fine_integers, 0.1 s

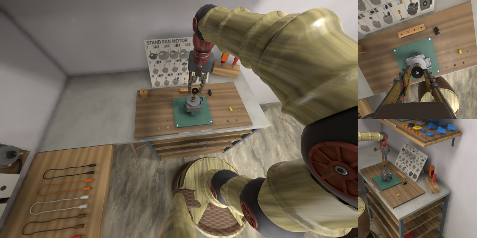R 459 125 224, 0 0 -100, -11 -99 0, 35. Camera 39 195 677, 47 2 -88, 3 -100 0
45930,12516,22364,-31366,1722,52,3529

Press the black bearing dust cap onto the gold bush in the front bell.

45621,12604,21513,-31347,1721,50,2571
